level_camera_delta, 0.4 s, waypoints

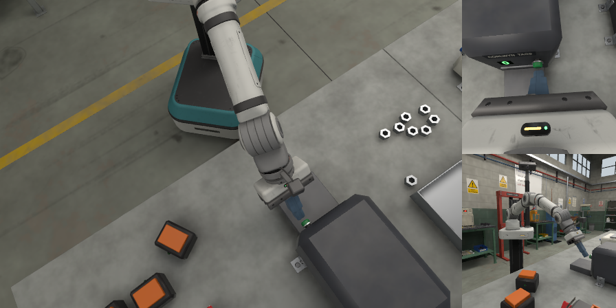R 75 741 147, 34 79 -50, -83 0 -55, 0. Camera 1698, -9 93 37, 100 10 0

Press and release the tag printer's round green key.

R508500489499500500501
